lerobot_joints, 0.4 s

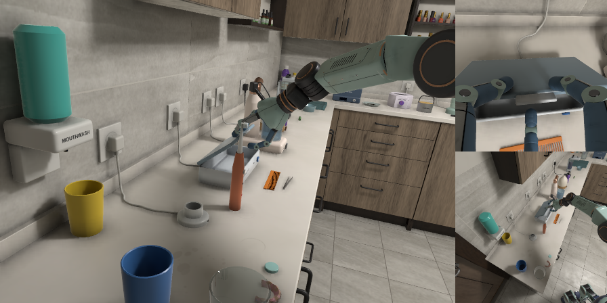R joints 2 55 45 41 39 52, 807 79 967, 59 40 -70, 29 -92 -27, 53, tips 0 -35 147, 30 17 147, -30 17 147. Torso joints 246. Camera 3 549 1240, 84 -44 -33, -44 -90 7
{"j1.pos": 1.7, "j2.pos": 54.5, "j3.pos": 45.4, "j4.pos": 41.2, "j5.pos": 39.2, "j6.pos": 51.7, "grip.pos": 38, "thumb_x.pos": 0.0, "thumb_y.pos": -35.1, "thumb_z.pos": 146.7, "index_x.pos": 29.9, "index_y.pos": 17.4, "index_z.pos": 146.5, "middle_x.pos": -29.9, "middle_y.pos": 17.2, "middle_z.pos": 146.9, "t1.pos": 246.5}

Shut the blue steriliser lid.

{"j1.pos": 5.3, "j2.pos": 62.4, "j3.pos": 35.4, "j4.pos": 46.9, "j5.pos": 50.3, "j6.pos": 46.5, "grip.pos": 37, "thumb_x.pos": 0.0, "thumb_y.pos": -34.8, "thumb_z.pos": 146.6, "index_x.pos": 30.0, "index_y.pos": 17.5, "index_z.pos": 146.5, "middle_x.pos": -30.0, "middle_y.pos": 17.3, "middle_z.pos": 146.8, "t1.pos": 246.5}
